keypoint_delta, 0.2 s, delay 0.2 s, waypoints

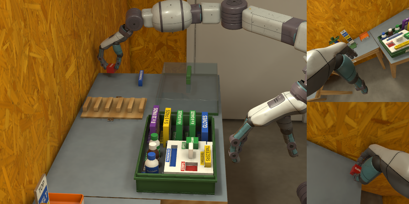R -217 849 2140, 0 100 0, -97 0 24, 31, tips 22 33 153, 30 84 154, 6 84 154. L 256 641 1019, 0 100 0, 100 0 5, 119, tips 21 14 152, 30 -130 154, 6 -130 154. Base. Camera 913, -1 44 90, 100 2 0

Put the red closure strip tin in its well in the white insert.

R527470423486501503514501496t501513497i500492498m500494498 L500500501 B500500500
